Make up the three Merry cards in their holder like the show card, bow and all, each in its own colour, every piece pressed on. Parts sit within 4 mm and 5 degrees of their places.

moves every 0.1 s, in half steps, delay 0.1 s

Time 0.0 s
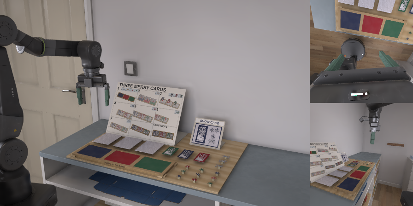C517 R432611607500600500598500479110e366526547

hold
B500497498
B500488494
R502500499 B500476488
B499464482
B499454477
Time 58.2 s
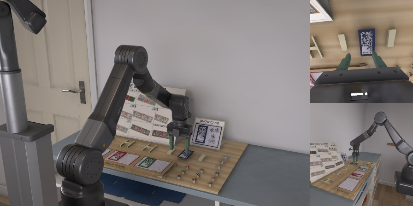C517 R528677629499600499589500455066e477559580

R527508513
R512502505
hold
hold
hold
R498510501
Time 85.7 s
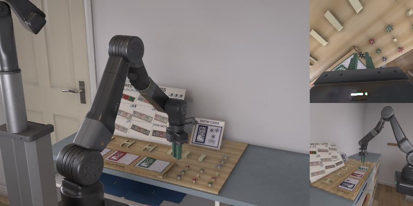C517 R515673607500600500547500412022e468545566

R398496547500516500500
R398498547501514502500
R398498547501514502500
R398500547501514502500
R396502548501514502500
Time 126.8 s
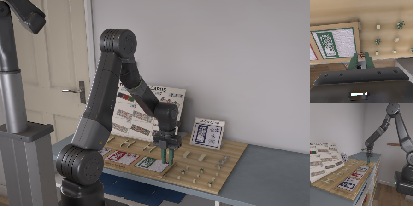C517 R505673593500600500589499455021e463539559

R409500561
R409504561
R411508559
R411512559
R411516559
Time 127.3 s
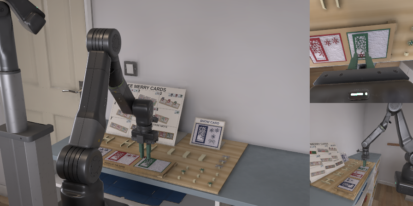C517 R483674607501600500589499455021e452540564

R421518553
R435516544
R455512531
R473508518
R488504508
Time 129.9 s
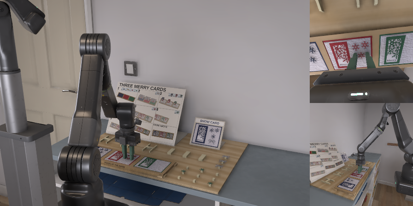C517 R465682620500600500588500453025e442545576

R500484497500500500474
hold
R499496498
hold
hold
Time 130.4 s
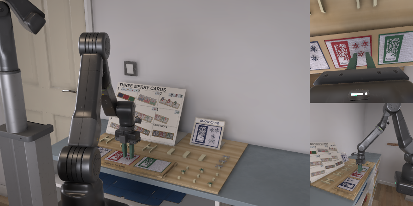C517 R465680620500600500588500453008e442544574

hold
hold
R500502500
R500506500
R500508500
R500506497
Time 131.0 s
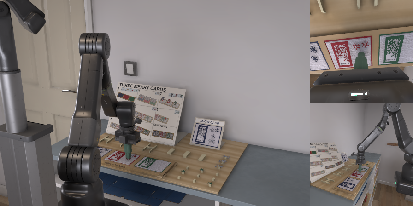C517 R465681620500600500588500453000e442545575

hold
hold
R500494497
R503484495500500500534
R521476490500504500500
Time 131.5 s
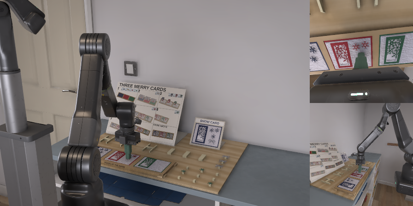C517 R465681620500600500588500453000e442545575

R544474483500508500500
R571478475500510500500
R591478468500510500500
R602480464502510499500
R602484464502510499500
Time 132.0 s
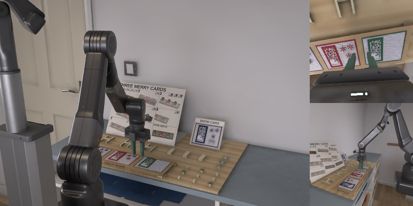C517 R479675615500600500585500447034e450542569

R602490464500510500500
R603494463499510498500
R603496463499510498500
R602500464499510498500
R602504464499512498500
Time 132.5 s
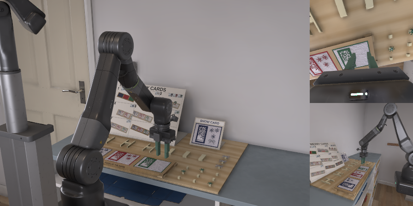C517 R507673606500600500580501440034e464543565

R602508464502512499500
R600512463502510499500
R599514464499510498500
R587516469499510498500
R573516474499510498500
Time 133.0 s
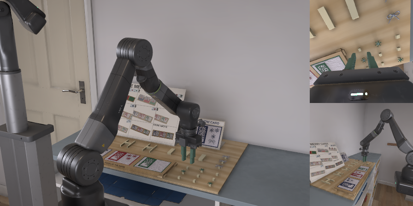C517 R537676596499600500573500431034e484551563

R549512481502508499500
R529508488502506499500
R512502495
R502500499
hold
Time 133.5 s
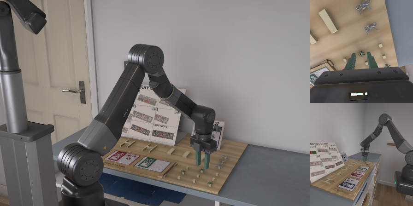C517 R547679592500600501569501427034e489554563

hold
hold
hold
R496498501
hold
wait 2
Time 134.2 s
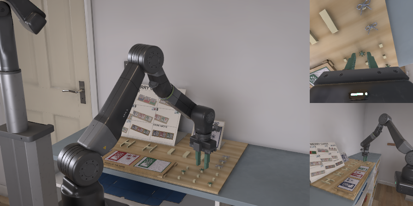C517 R547679593500600500569500427034e489554563

R499508498
R500518500500502500500
R500518500
R500512500
hold
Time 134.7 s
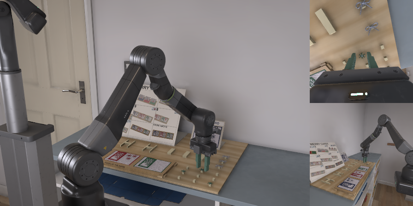C517 R548682593500600500568500427034e490556564

hold
R497498497500500500486
hold
hold
hold
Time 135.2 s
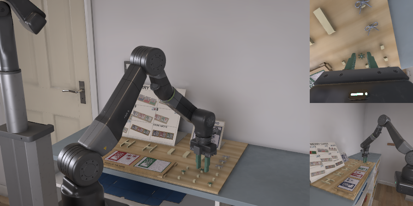C517 R548683592500600500568500427034e491556564

hold
hold
hold
R497490500
R496480501500502500500
R478474508500514500500
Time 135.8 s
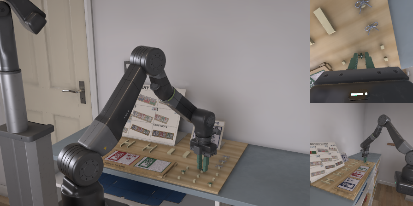C517 R547682593500600500568500427022e490556564

R458474516499526498500
R432478525499532498500
R413482531500534500500
R403488535501534502500
R401494536500534500500
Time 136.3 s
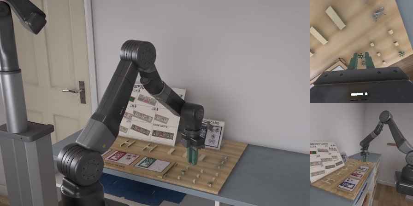C517 R532676599500600500547500412022e477548565

R403502537500534500500
R406506535500534500500
R416510531501534502500
R429510525501532502500
R451510517500526500500
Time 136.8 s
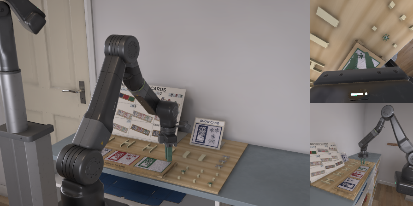C517 R509677607500600500520500402022e467546569

R470508511500520500500
R486504505
R494500500
hold
hold
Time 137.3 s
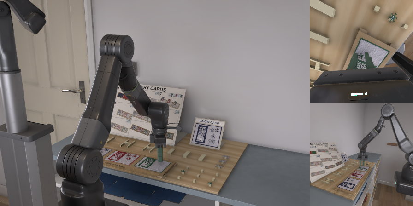C517 R502679610500600500506500400022e463546571

hold
hold
hold
R502500499
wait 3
R497506497
R499512496500502500500
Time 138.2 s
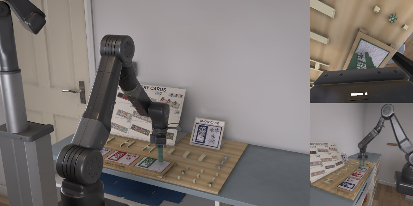C517 R502679610500600500506500400022e463546571

R500512497
R500508500500500500504
hold
R499500498
hold
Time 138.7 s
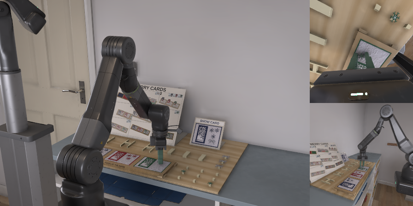C517 R502682610500600499505499400022e464548573

hold
hold
R499492498
R499486498502500499474
R499488498
hold
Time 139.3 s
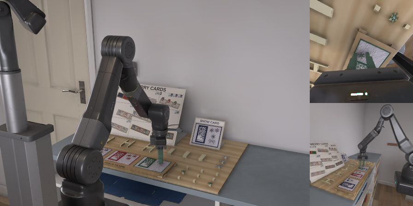C517 R502681610500600500505500400026e463547572

hold
hold
hold
hold
R497502500
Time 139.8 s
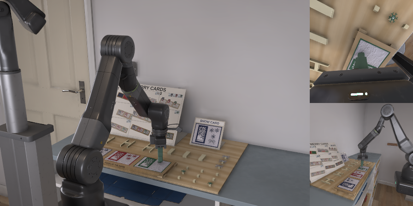C517 R502680610500600500505500400000e463546571

R494506500
R494508500
R497506500
R499504498
hold
hold
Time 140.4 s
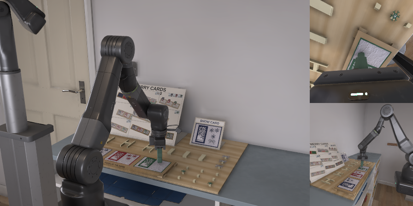C517 R501681610501600500505500400000e463547572

R499494498
R502484496500500500534
R512478487500492500500
R527480473500484500500
R547484459500480500500
R562488449500478500500
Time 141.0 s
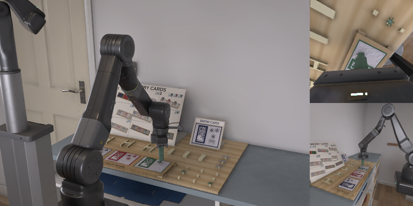C517 R504678608501600500511500401002e464545569

R568494444500478500500
R566500442500478500500
R557506447500480500500
R547508456500480500500
R532508470499484498500
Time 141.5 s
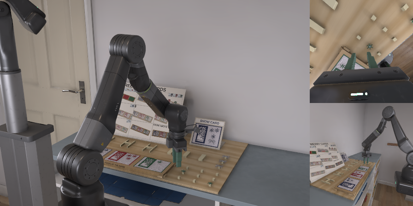C517 R521677594500600501531501405034e474545562

R520506480499488498500
R508502491
hold
hold
hold
hold
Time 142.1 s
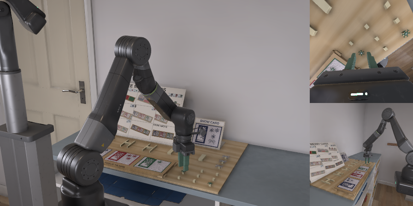C517 R526679589500600500539500408034e478546561

R500508500
R500518500
R499518498
R497514497
hold
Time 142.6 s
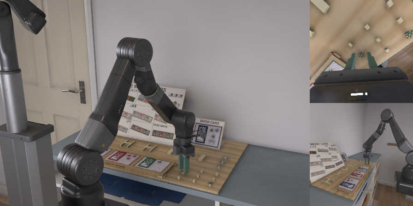C517 R527682589500600500539500408034e479548563

hold
R499498498500500500486
hold
hold
hold
hold
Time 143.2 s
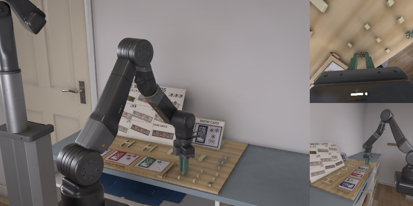C517 R527683589500600500539500408022e480549563

R499488498
R497480503500502500500
R483476514500512500500
R467478529500522500500
R447484549500526500500
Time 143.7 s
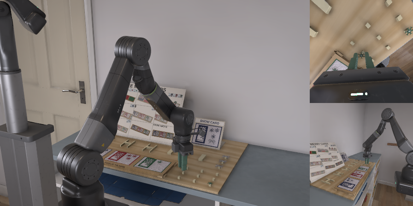C517 R523679592500600500531500405022e476546562

R434490561500526500500
R435500559500526500500
R446506550500526500500
R462508536500520500500
R476506521503514500500
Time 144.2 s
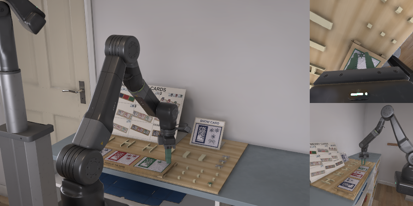C517 R509679607500600499509499400022e467547569

R488502508503508500500
hold
hold
hold
R499506498
R499512498500498500500
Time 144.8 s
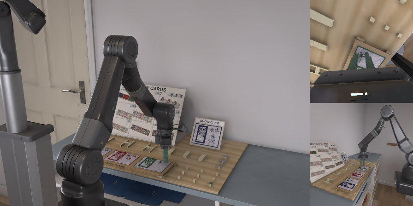C517 R508679608500600500505500400022e466547570

R499512498
R499508498500500500504
R499504498
hold
hold
